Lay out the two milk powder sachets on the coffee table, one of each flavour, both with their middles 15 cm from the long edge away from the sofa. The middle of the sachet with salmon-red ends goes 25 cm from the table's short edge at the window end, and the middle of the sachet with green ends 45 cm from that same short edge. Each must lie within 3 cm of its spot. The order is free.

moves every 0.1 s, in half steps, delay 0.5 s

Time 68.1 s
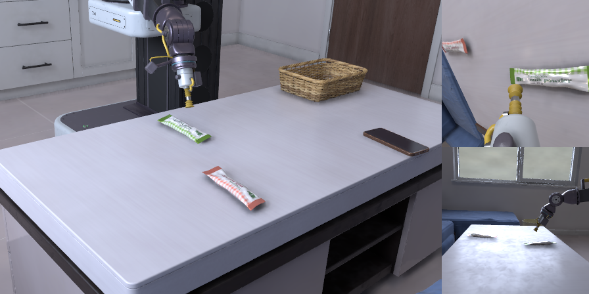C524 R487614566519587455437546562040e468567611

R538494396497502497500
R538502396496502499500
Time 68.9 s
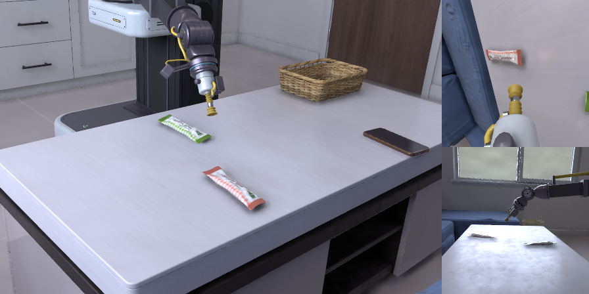C524 R502605526523579444440557556040e481563579

R514530465535500514500
R512530471535500514500
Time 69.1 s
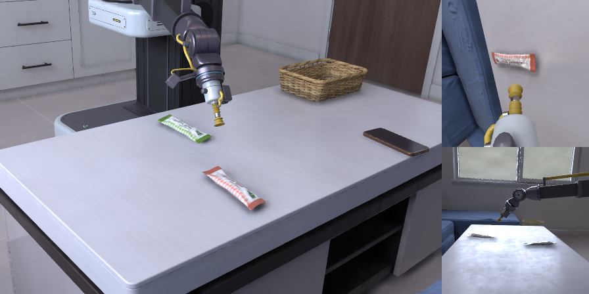C524 R506607515523579443440557555040e485565568

R509528476531500513500
R506522484524500509500
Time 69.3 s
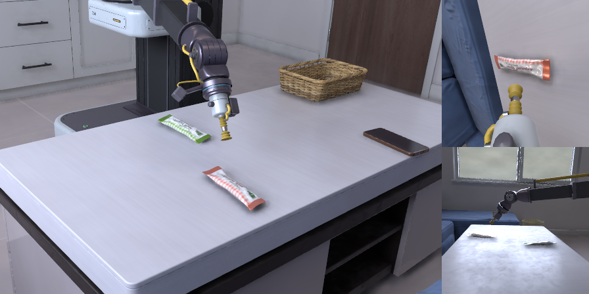C524 R510612506522581446439555557040e489568557

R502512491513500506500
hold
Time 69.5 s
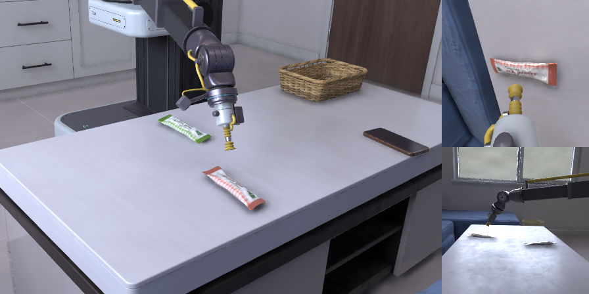C524 R512615501518588456437545563040e493569547

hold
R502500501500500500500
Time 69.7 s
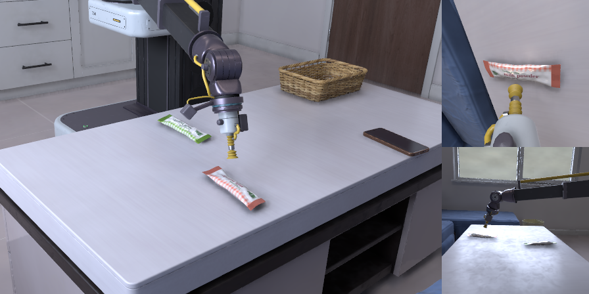C524 R513618498513594468435533568040e496569538

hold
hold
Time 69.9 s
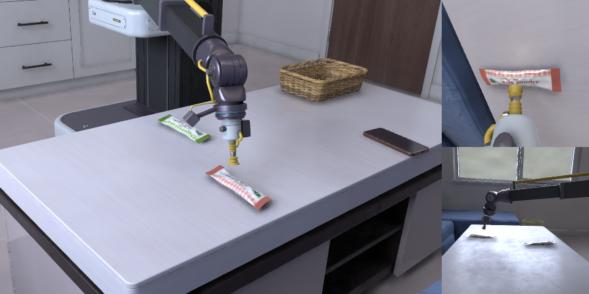C524 R513621496511596475434526570040e499570532

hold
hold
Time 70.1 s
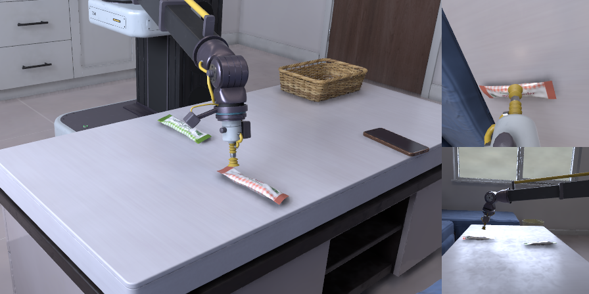C524 R513621496510597476434524571040e499571531

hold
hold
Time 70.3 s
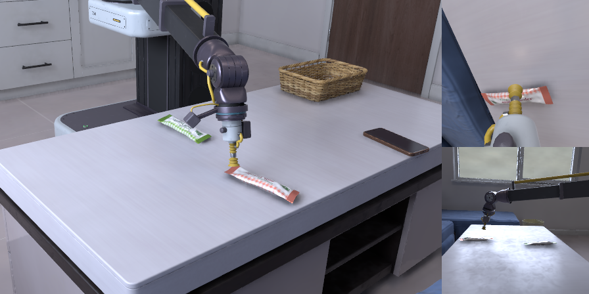C524 R514621496510597476433524571040e499571531

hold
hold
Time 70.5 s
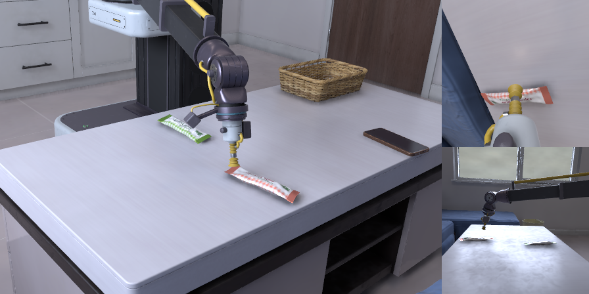C524 R514621496510597476433524571040e500571531

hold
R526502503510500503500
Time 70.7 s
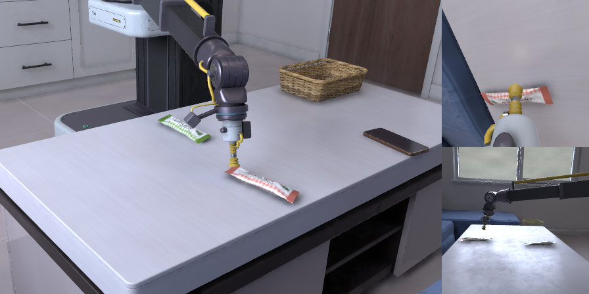C524 R514621496510597476434524571040e500571531

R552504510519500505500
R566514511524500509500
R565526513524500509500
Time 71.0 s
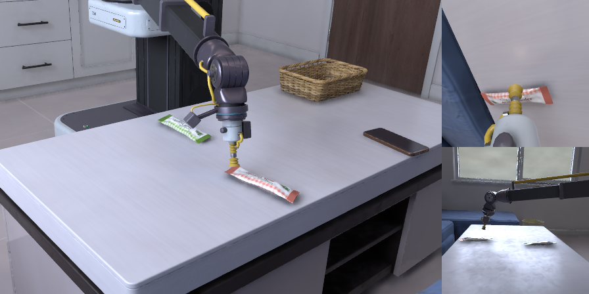C524 R514621496510597476434524571040e499571531

R550536508521500510500
R532538506518500507500
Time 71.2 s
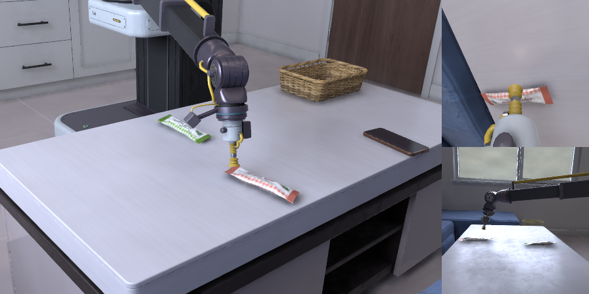C524 R514621496510597477433524571040e499571531

R516534503512500505500
R506526502
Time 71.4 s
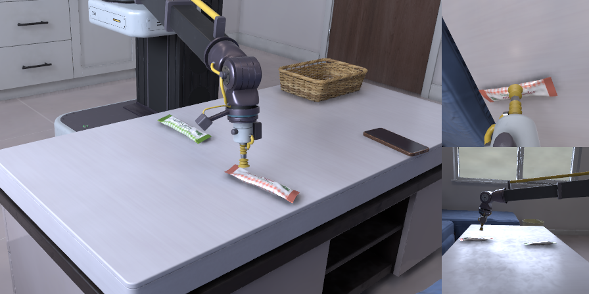C524 R521622498507599484433516572040e505570528

R500516503502500501500
hold
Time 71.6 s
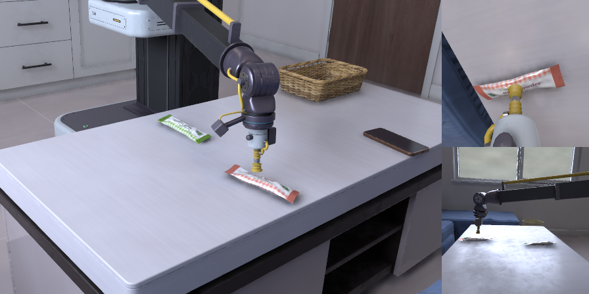C524 R527625499503600493433508573040e513572525

hold
hold
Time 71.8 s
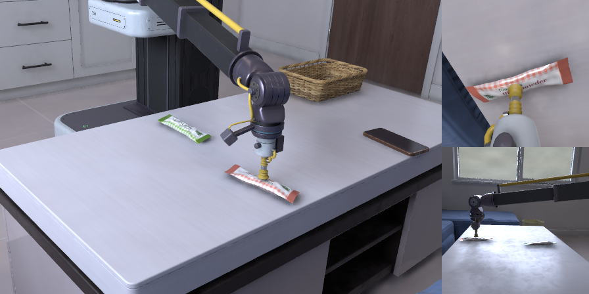C524 R530629499501600499432501574040e518576523

R500504500500500500460
hold
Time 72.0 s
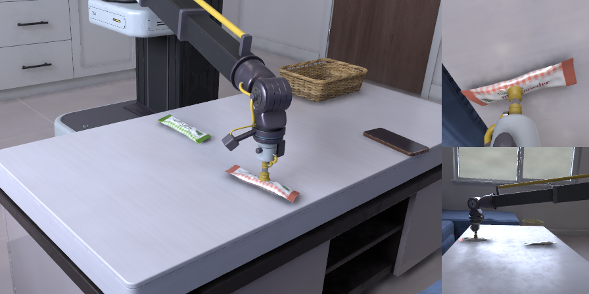C524 R530631499500600500432500574040e519578522

hold
hold
hold
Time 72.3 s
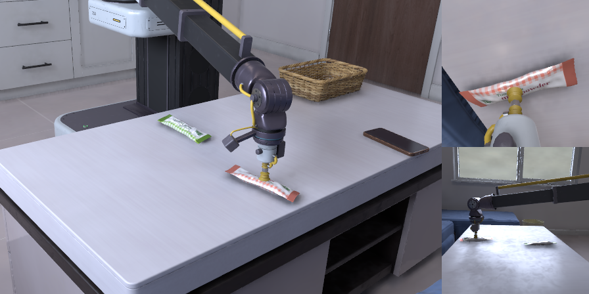C524 R530631499500600500432500574040e520579522

hold
R498494499498500499500
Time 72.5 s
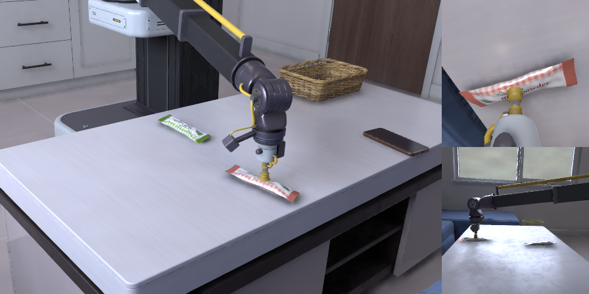C524 R530631499500600500432500574040e520579522

R497480500497500497500
R493464502490500494500
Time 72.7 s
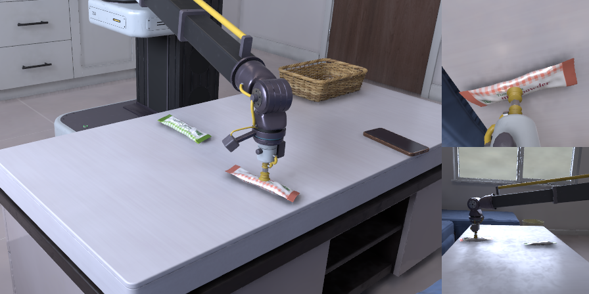C524 R530631500500600500432500574000e520579522

R488456505481500492500
R485456508475500489500
R485462508478500489500
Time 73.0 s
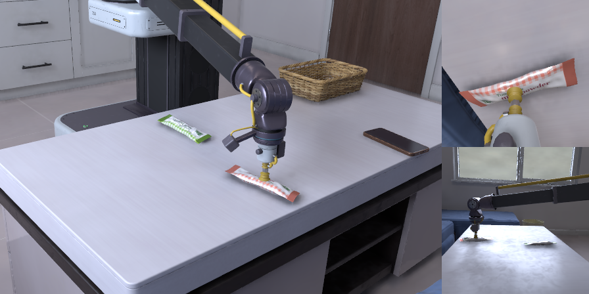C524 R530631500500600500432500574000e520579522

R488476505484500492500
hold
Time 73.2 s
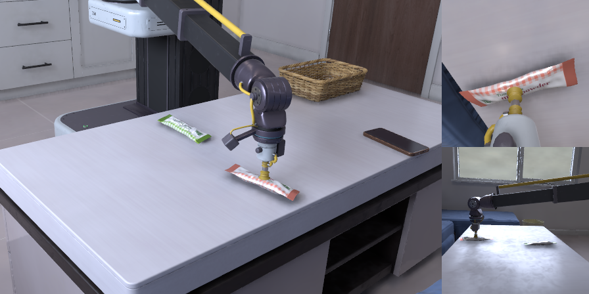C524 R530630499501600499432501574000e519577522

hold
R500500500
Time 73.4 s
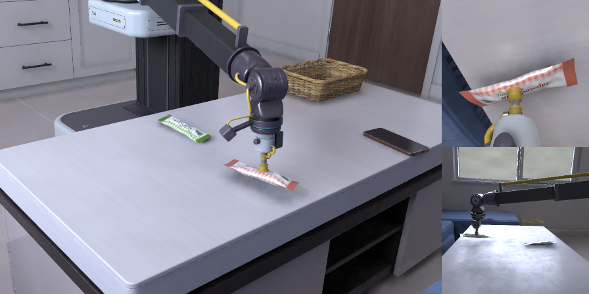C524 R529625500504600492433508573000e517573526

hold
R495494503497500497500
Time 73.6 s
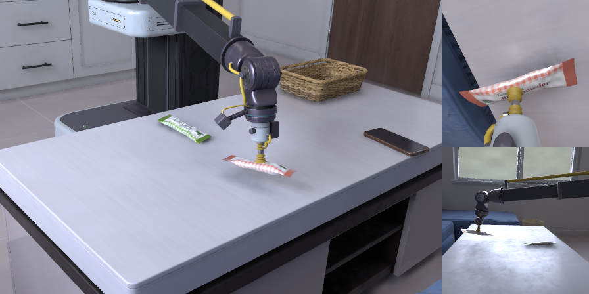C524 R528621501508598484433517572000e513570531

R486484507488500495500
R473470514479502490500
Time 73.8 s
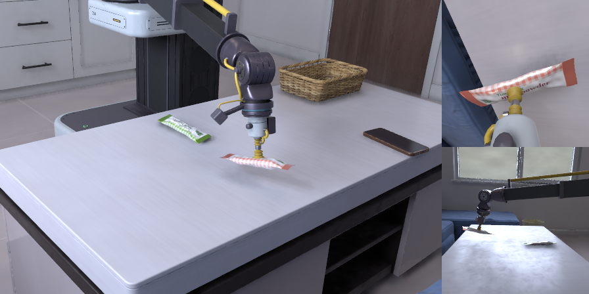C524 R527620501510598480433521572000e512569533

R459462521472502487500
R444458529467502486500
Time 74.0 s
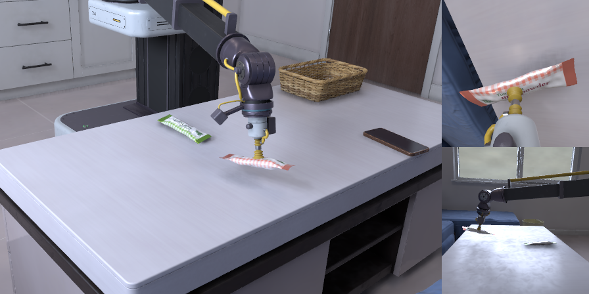C524 R527620501510598480433521572000e512569533

R431458536466502487500
R420462540469504490500
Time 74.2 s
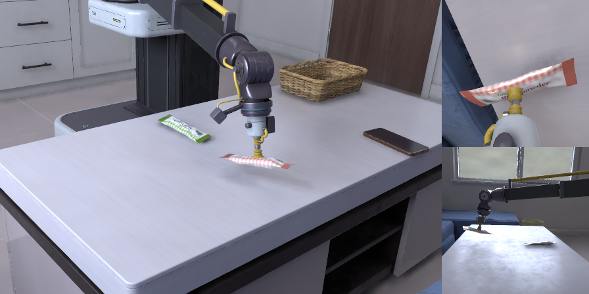C524 R526619501511597478434523571000e511569534

R413470545474504491500
R409478546481506495500
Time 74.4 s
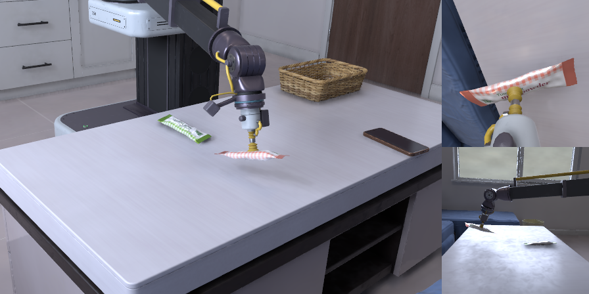C524 R523615503514594470435532569000e507567539

R406486547490506499500
R407492545497506503500
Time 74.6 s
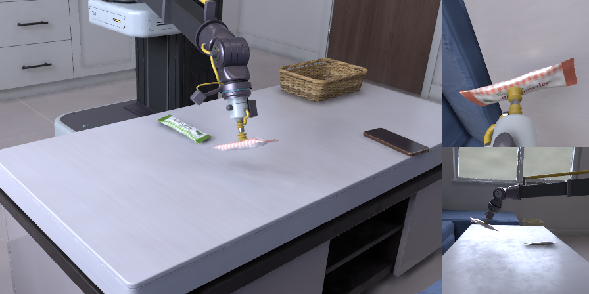C524 R516611506519589458438544565000e500565547

R406498547502506504500
R406506547503506505500
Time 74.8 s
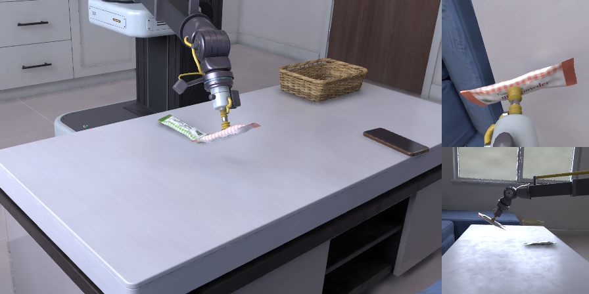C524 R507607511521583448440553560000e490564557

R406512547505506507500
R406520547512506507500
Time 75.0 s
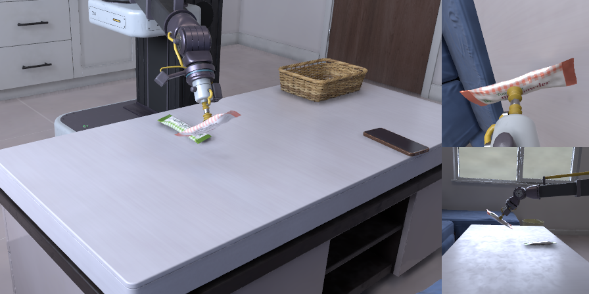C524 R497605516521579443443558558000e480563565

R410526545521504510500
R416534542529504512500
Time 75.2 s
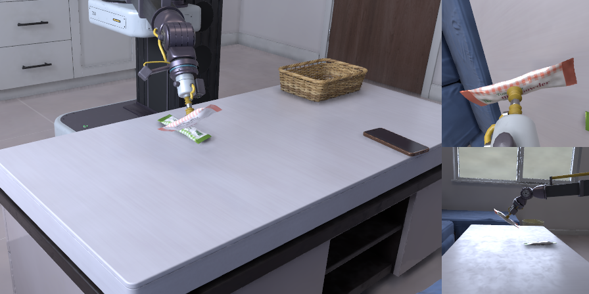C524 R487604521519579442443557559000e472563571

R427540538534504510500
R440542531536502510500
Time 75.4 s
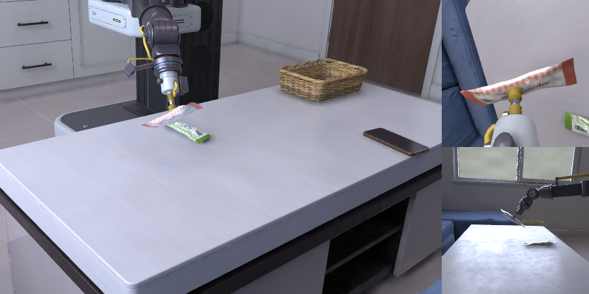C524 R477605526516580442443555561000e464563576

R451544524538502508500
R462546518538500508500
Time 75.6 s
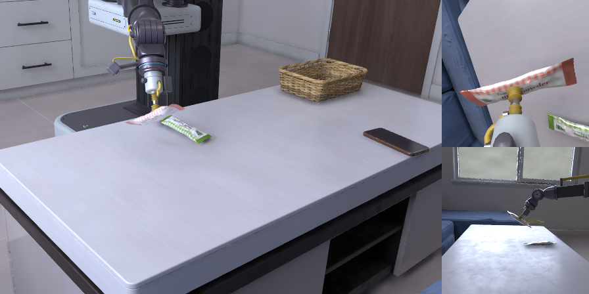C524 R467607531513583446443551565000e457563581

R470546514536500507500
R477544512535500505500
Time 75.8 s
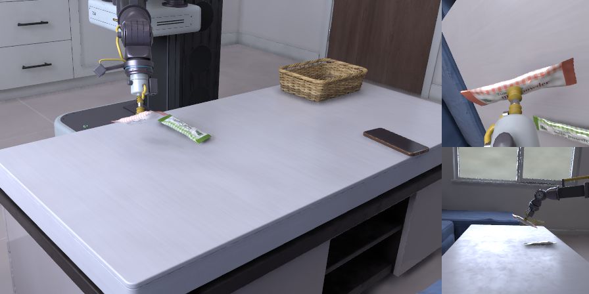C524 R458611535509589456442541571000e450564581

R485544508527500505500
R492540504519500503500
